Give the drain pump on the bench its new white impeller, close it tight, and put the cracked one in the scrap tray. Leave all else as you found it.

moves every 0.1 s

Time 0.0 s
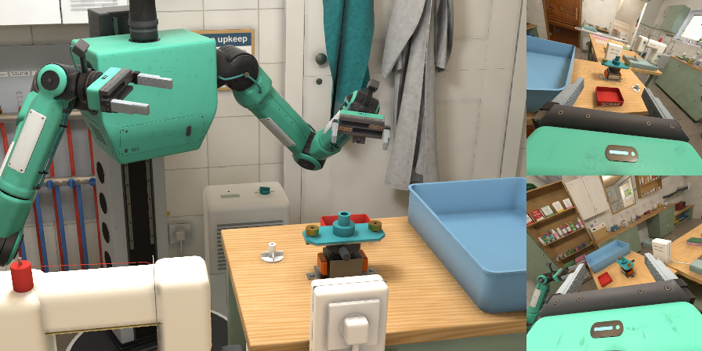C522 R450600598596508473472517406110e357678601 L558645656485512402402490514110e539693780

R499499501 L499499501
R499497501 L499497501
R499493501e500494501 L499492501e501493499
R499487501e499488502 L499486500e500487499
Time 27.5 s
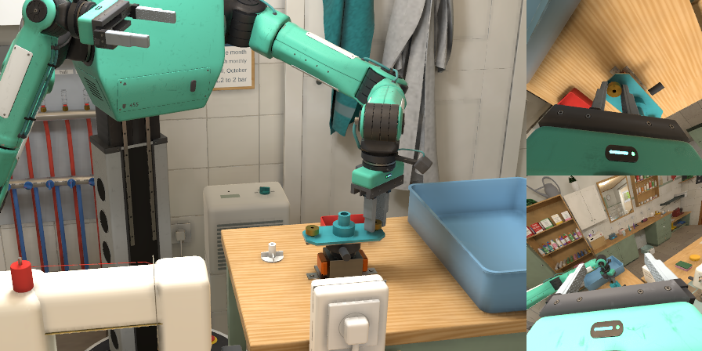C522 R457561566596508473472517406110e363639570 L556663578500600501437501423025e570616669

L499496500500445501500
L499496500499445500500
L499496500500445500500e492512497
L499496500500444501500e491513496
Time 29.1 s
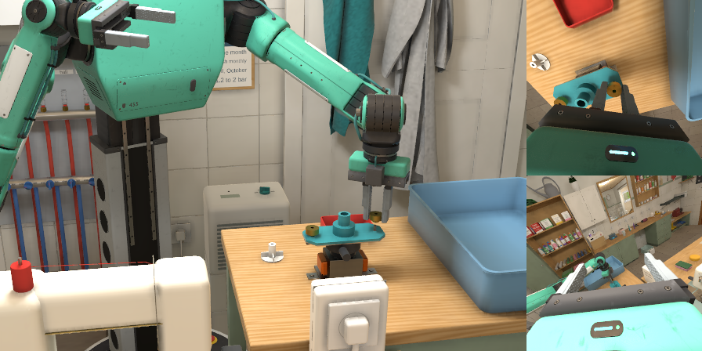C522 R457561566596508473472517406110e363639570 L556659578500600500592500462025e564626668

L508491515499533500500
L510499518500539500500
L509504517500542500500
L507506513500538500500
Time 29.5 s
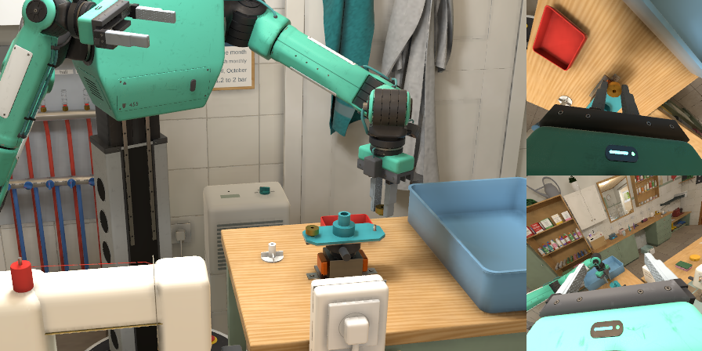C522 R457561566596508473472517406110e363639570 L560658585499600500552500415025e570622675

L506505510500532499500
L505504508500527499500
L503504508500525500500
L504505509500529500500
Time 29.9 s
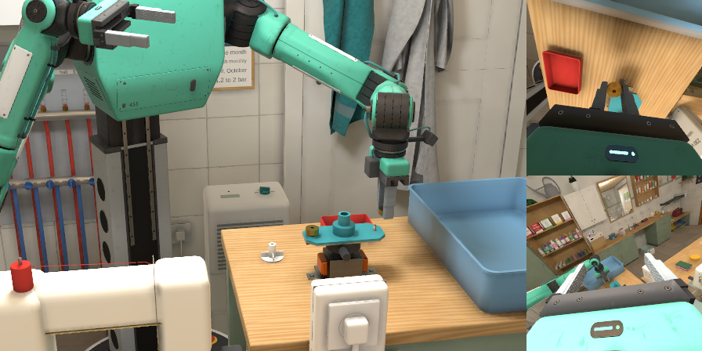C522 R457561566596508473472517406110e363639570 L562661589500600501512501401025e573620679

L505508510499536500500
L505509510499541500500
L505510510500542500500
L505511509500543499500
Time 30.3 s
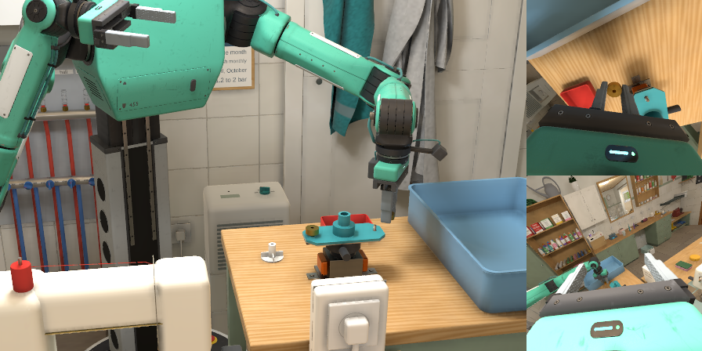C522 R457561566596508473472517406110e363639570 L565665593500600501453500412025e575618684

L504513508499544500500
L503513507499544500500
L503514506500543499500
L502515505500542499500
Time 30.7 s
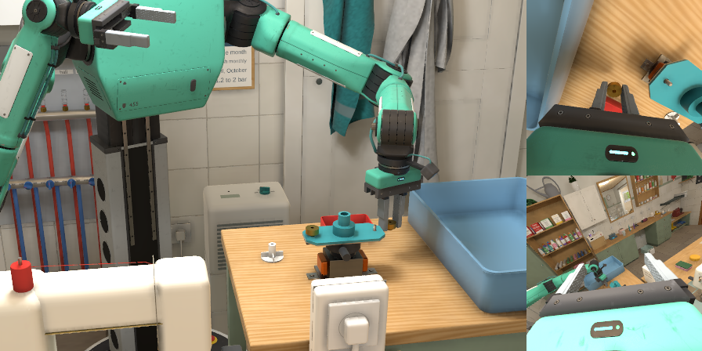C522 R457561566596508473472517406110e363639570 L566672595500600500408500460025e577617687

L502516505499543500500
L502518505499543500500
L501519504500541500500
L500519502500535500500
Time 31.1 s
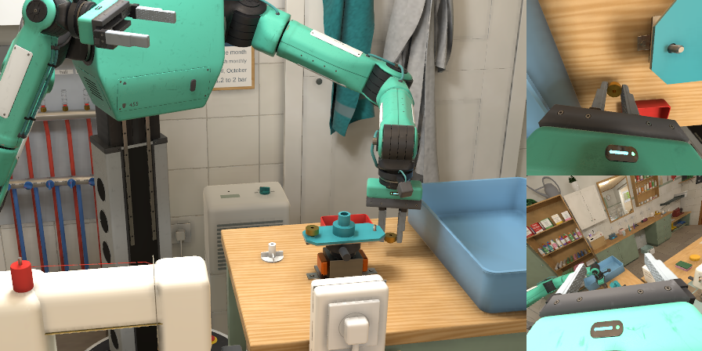C522 R457561566596508473472517406110e363639570 L567680597500600500402500521025e577617689

L500517501499527500500
L500515501499515499500
L499512501500505499500
L499506501500501500500
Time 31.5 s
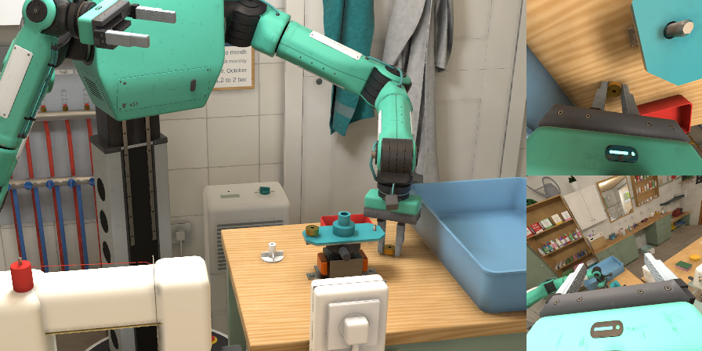C522 R457561566596508473472517406110e363639570 L567687597500600500408500540025e577619689

hold
hold
hold
L499499501500500500512
hold
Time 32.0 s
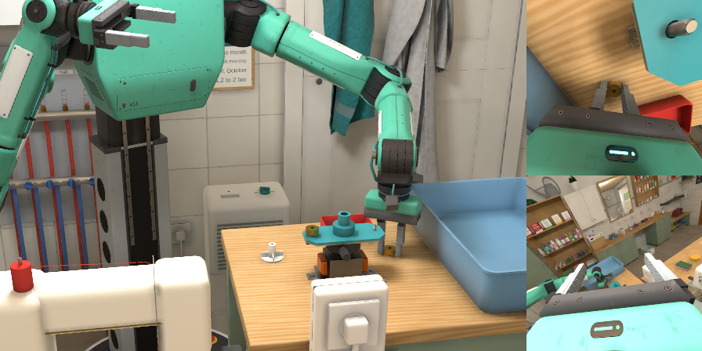C522 R457561566596508473472517406110e363639570 L567687597500600500408500540037e577619689

hold
hold
hold
L500499500
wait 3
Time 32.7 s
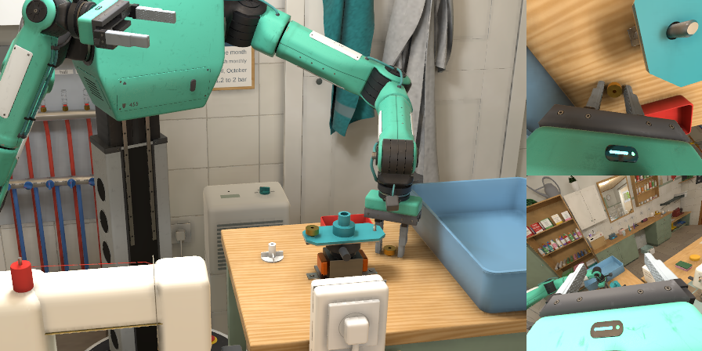C522 R457561566596508473472517406110e363639570 L568687597500600500408500540037e577619689

L499490501
L499479501500502500500
L499468501500513500500
L499462501500525500500
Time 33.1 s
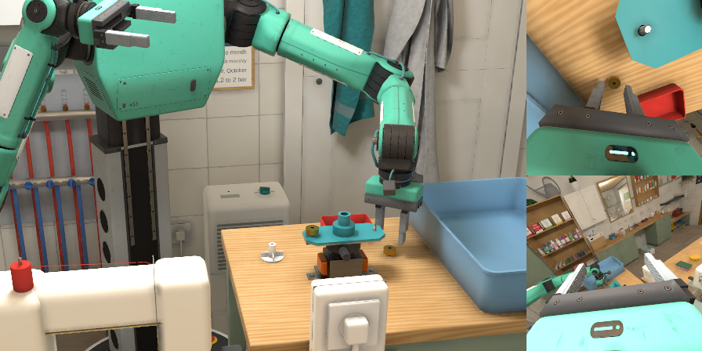C522 R457561566596508473472517406110e363639570 L567677597500600500414500552037e578616689

L496459500500534499500
L492459498500539499503
L487463494500542500500
L482469491500543500500
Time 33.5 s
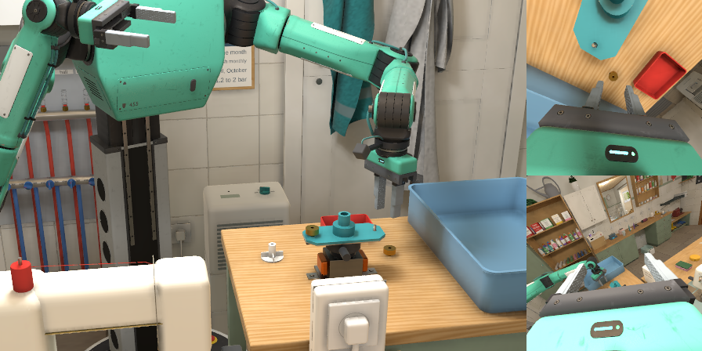C522 R457561566596508473472517406110e363639570 L564661595500600500458500591040e580608687

L478476489500543500500
L476481488500543500500
L474484487500543500500
L474486487500542499500
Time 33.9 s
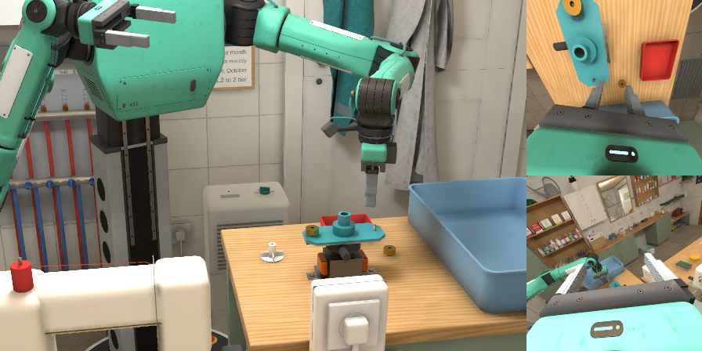C522 R457561566596508473472517406110e363639570 L553653589500600500522500598040e579603680

L476490488500538499500
L479493490500532500500
L483494492500525500500
L486496494500521500503
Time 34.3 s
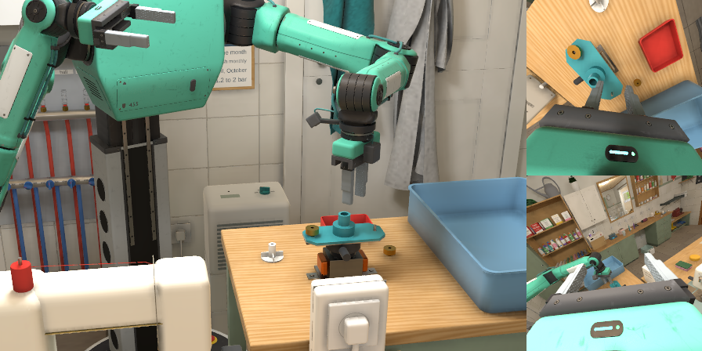C522 R457561566596508473472517406110e363639570 L545650584500600500563500578040e577601672

L482496492500526500500
L476496488500533500500
L471497484499538500500
L468501483499541500500
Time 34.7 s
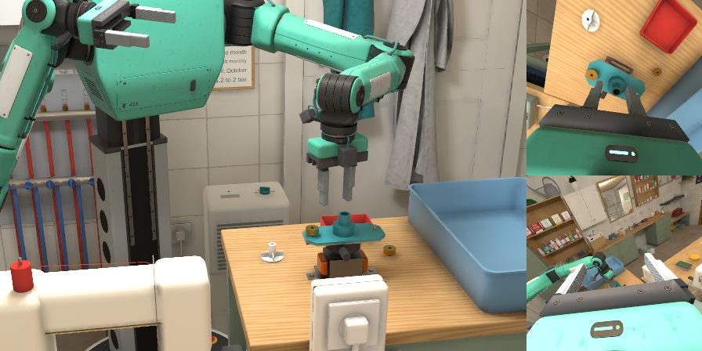C522 R457561566596508473472517406110e363639570 L534649578500600500593500536043e573600664

L468510484500540500500
L472519486500535500500
L483524491500526500500
L493523497499516500500
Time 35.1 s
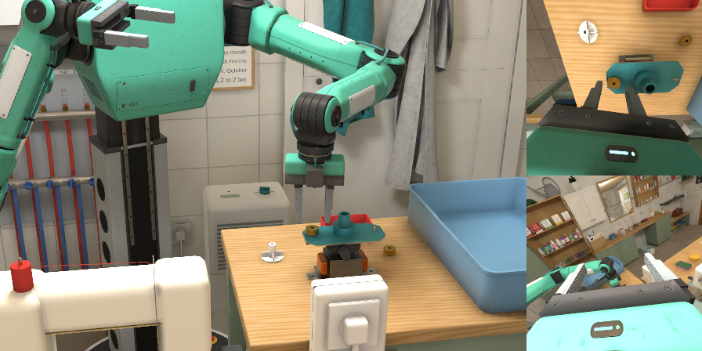C522 R456561565596508473472517406110e363639570 L524658573500600501600500491043e567602656

L498519501499508500500
L500514502
L500507501
hold
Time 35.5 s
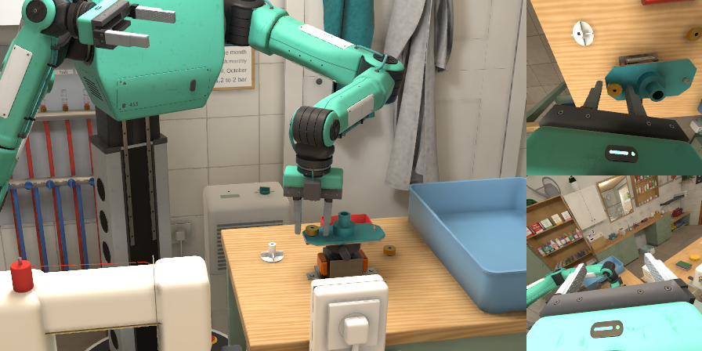C522 R457561566596508473472517406110e363639570 L524663573500600500599500486043e566605656

hold
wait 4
L501500501500500500492
L501500501500496500460
L501500502500477500460
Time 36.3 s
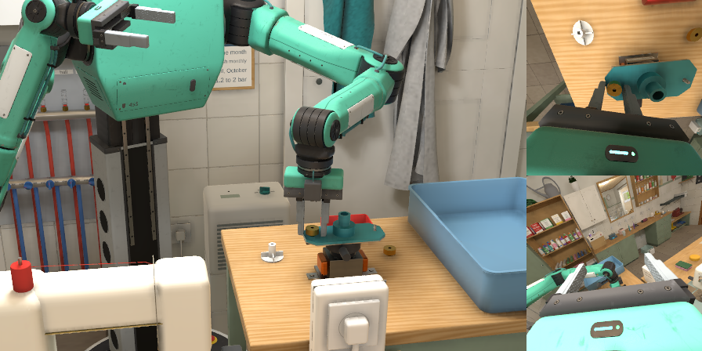C522 R456561566596508473472517406110e363639570 L524663573500600500599500489025e566605656

L501499502500456500475
L500499502500446500500
L500499501500445501500
L500499501500445501500e495514500
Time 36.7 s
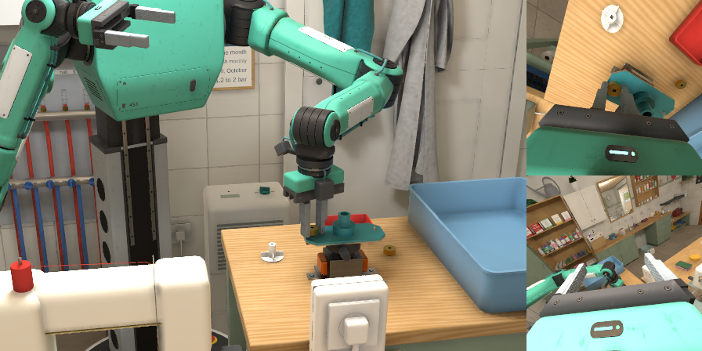C522 R457561566596508473472517406110e363639570 L524663573500600500581500558024e565607656

L500499501500444501500
L499499501500444501500
L499499501500445501500
L499499500500445501500
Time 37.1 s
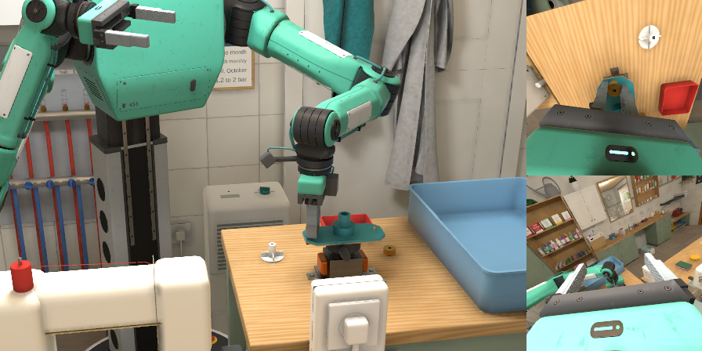C522 R457561566596508473472517406110e363639570 L524663573501600500522500598024e564612657

L499499500500444501500
L499499500500444501500
L499500500500444501500
L500500499500445501500e493514500
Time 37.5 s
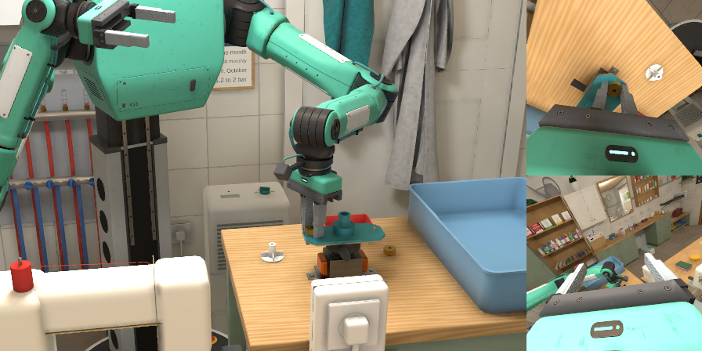C522 R457561566596508473472517406110e363639570 L524663573501600500434500575024e562617657

L500500499500445501500
L500500499500445501500
L500500499499445501500
L501500499499445501500e490516499
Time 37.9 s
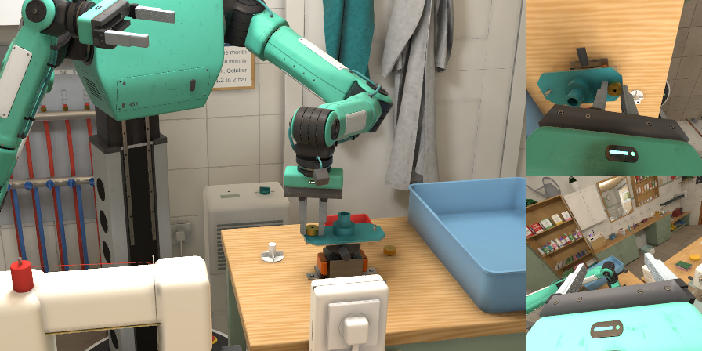C522 R456561566596508473472517406110e363639570 L524663573500600500400500501024e560622658

L501500499500445501500e494509499
L501500499500445500500e498501498
L501500499500444500500e500498499
L502500499500444500500e499500499
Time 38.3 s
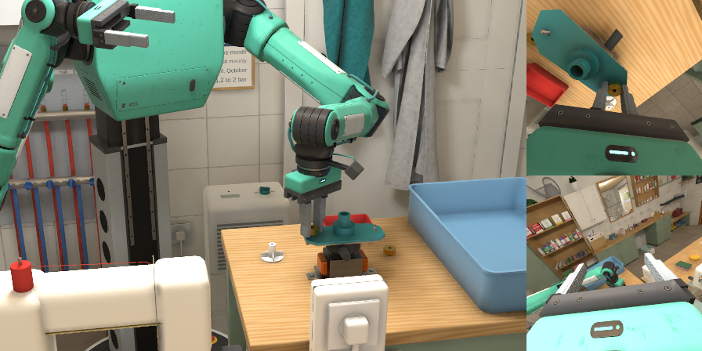C522 R456561566596508473472517406110e363639570 L524663573500600501432500427024e558624658

L502500499500445500500e498502499
L502500499500444500500e500499499
L502500499500445500500
L502500500500445500500e500499499
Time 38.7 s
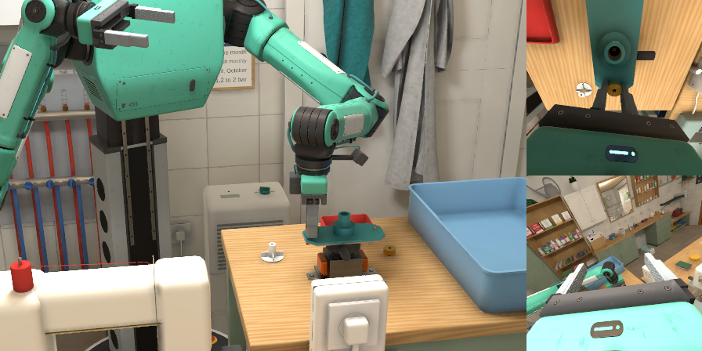C522 R456561566596508473472517406110e363639570 L524663573500600500498500400024e558625658

L502500500500448501500
L502500500500468501500
L502500501500489500500
L502500501500498500500
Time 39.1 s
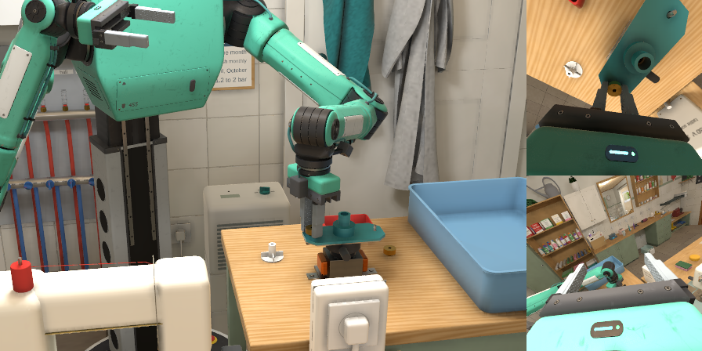C522 R456561566596508473472517406110e363639570 L524663573500600500554500416024e557626658

hold
L500499501
hold
hold
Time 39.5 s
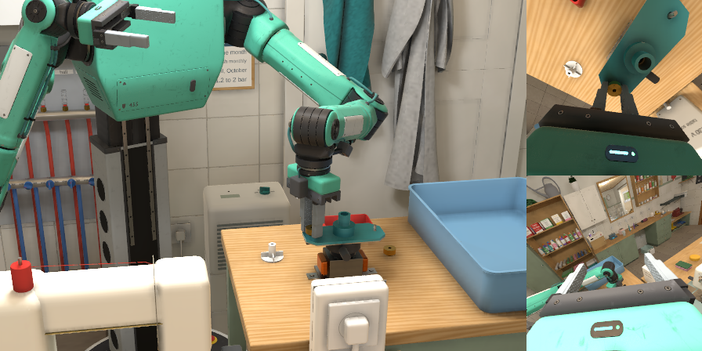C522 R457561566596508473472517406110e363639570 L524663573500600500555500416024e557626658

hold
L501500501500523500511
L502500501500547500500
L502500501500555500500
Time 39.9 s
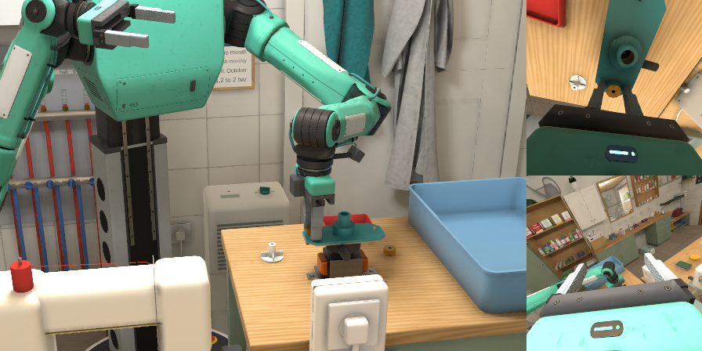C522 R456561566596508473472517406110e363639570 L524663573500600501513501401035e559623658

L500499501499555500500
L499498501499555500500
L500498502499554500500
L500499502499555499500
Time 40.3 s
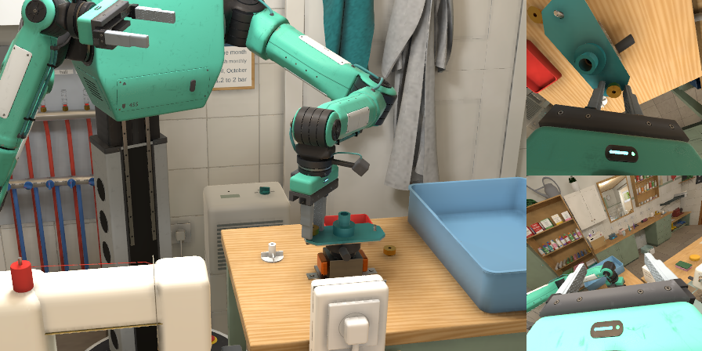C522 R456561566596508473472517406110e363639570 L524663573500600500436500423035e562618657

L499500501500555499500
L500499501500556500500
L500499501500555500500
L500498501499555500500
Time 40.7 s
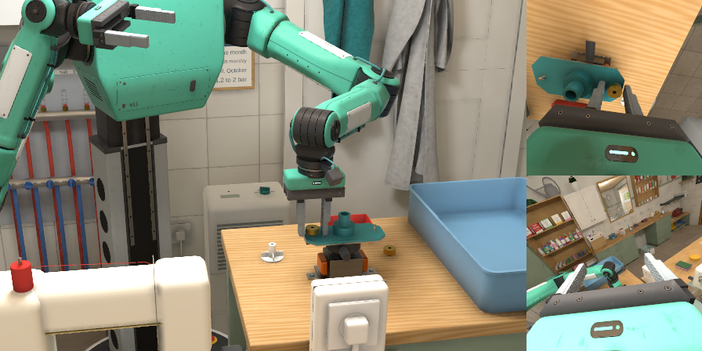C522 R456561566596508473472517406110e363639570 L524664573500600500401500486035e564612657

L499499501499556500500
L500499502500555500500
L500499502500554500500
L500499501499555500500
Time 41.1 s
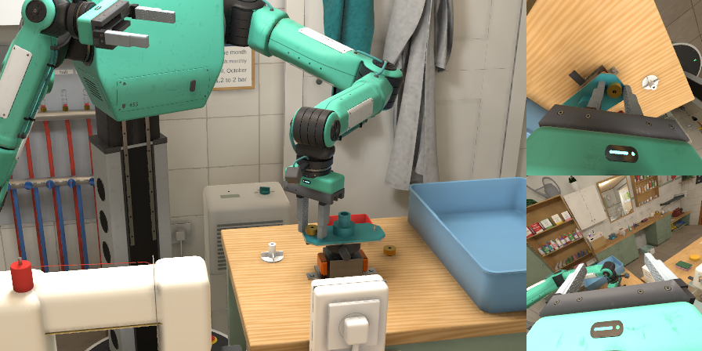C522 R456561566596508473472517406110e363639570 L524663573500600500430500572035e565608657

L500499501499555500500
L499499501500555500500
L500499502500556499500
L500499501499556500500
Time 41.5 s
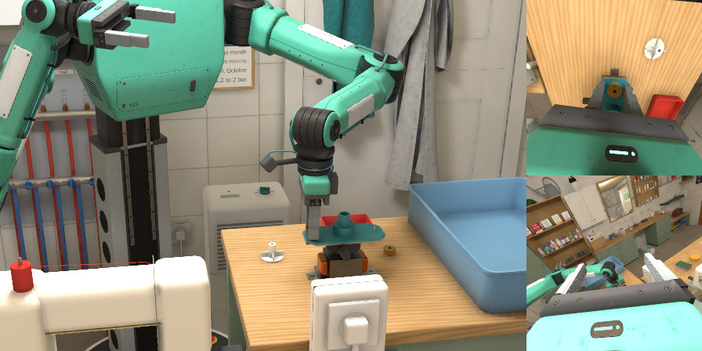C522 R456561566596508473472517406110e363639570 L524663573500600500506500600035e566604656

L499499501500555500500
L500498501500555500500
L500499502500555500500
L500500502499555500500
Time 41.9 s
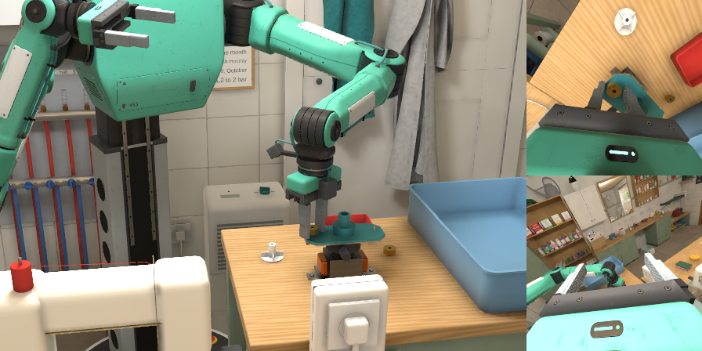C522 R456561566596508473472517406110e363639570 L524664573500600500578500562035e567601656

L499499501499551500500
L500499501500532499500
hold
hold
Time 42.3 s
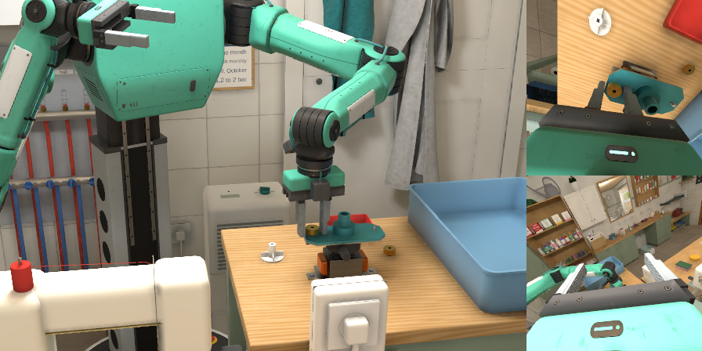C522 R456561566596508473472517406110e363639570 L524664573500600500596500528035e567600655

hold
L500499502500477501465
L500499502500454501500
L499499501500445500500
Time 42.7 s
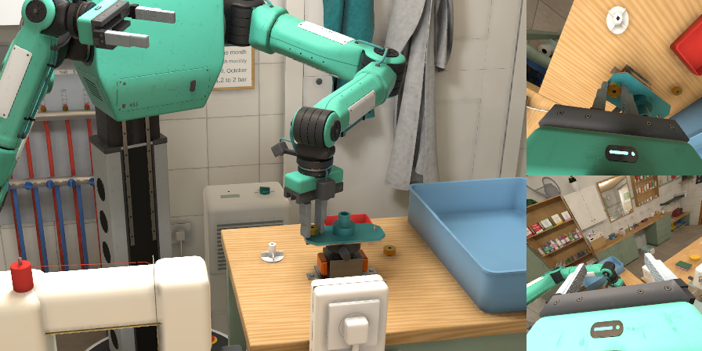C522 R456561566596508473472517406110e363639570 L524663573500600500575500567024e567601656

L500499501500444500500
L500499501500445500500
L500499501500445501500
L500499501500445501500
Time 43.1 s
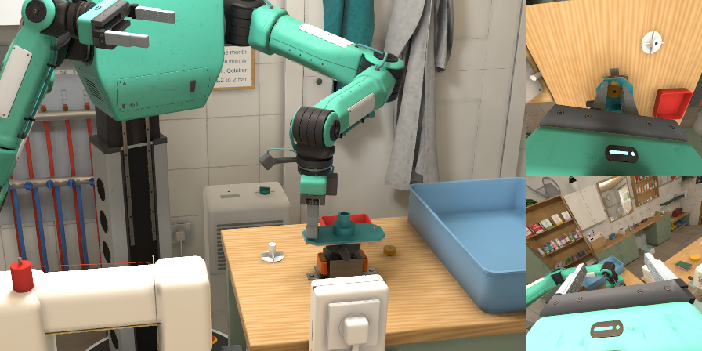C522 R456561566596508473472517406110e363639570 L524663573500600500511500599024e567604656

L500499501500445501500
L500499501500444501500e496512500
L500499501500445501500
L500499501501444501500
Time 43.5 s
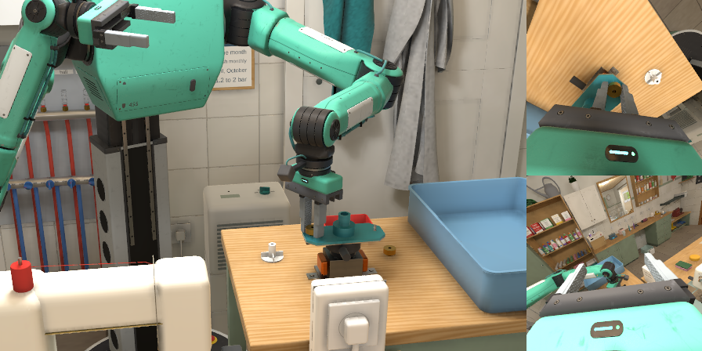C522 R456561566596508473472517406110e363639570 L524663573500600500426500568024e566608657

L500499501501444501500
L500499501500446501500
L500498501500445501500
L500498501500445501500
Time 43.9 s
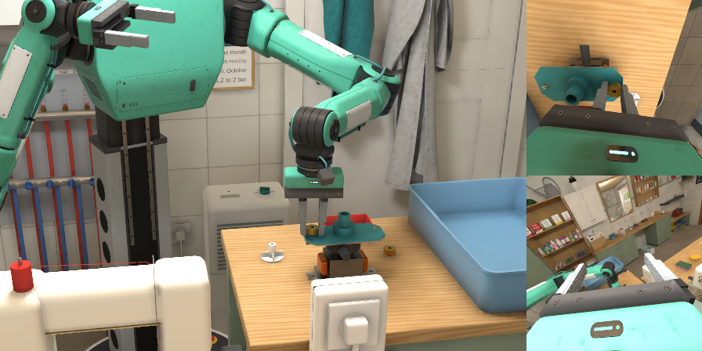C522 R456561566596508473472517406110e363639570 L524663573501600500400501491024e564612657

L500498501500445501500
L500498501500445501500
L500498501500445501500
L500498501500445501500
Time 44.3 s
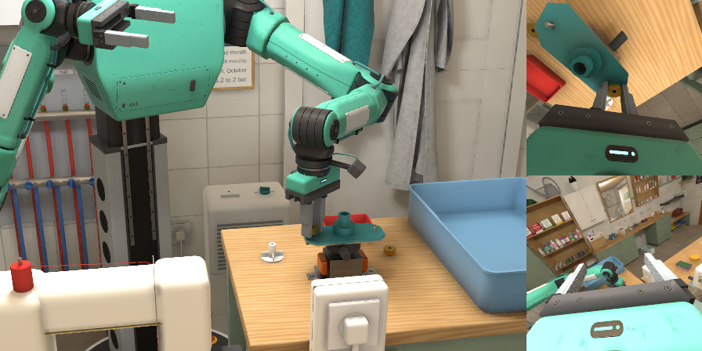C522 R456561566596508473472517406110e363639570 L524663573501600500440501420024e563616657

L500498501500444501500e493515500
L500498501500445501500
L500498501500445501500
L501498501500445501500
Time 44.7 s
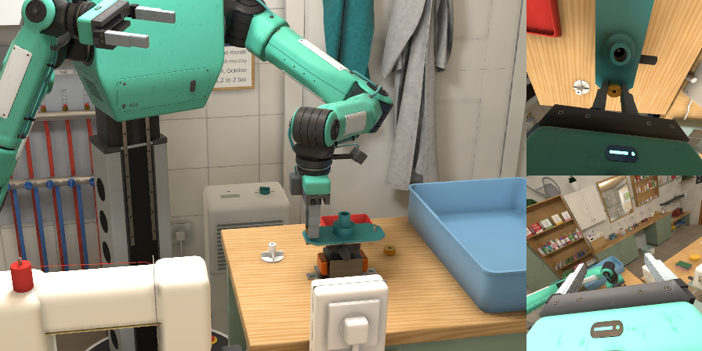C522 R456561566596508473472517406110e363639570 L524663573500600500519500402024e560622658

L501498501500449501500
L501498501500468500500
hold
hold
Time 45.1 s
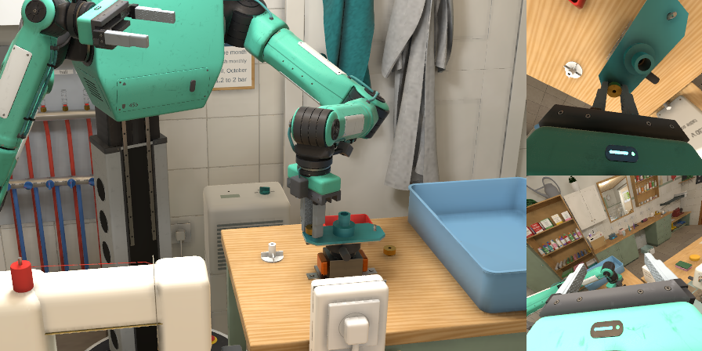C522 R456561566596508473472517406110e363639570 L524663573500600500555500416024e558625658

L501499501500500500500
hold
L500499501
hold
hold
hold
L500499501500500500500
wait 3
L500499501500504500511
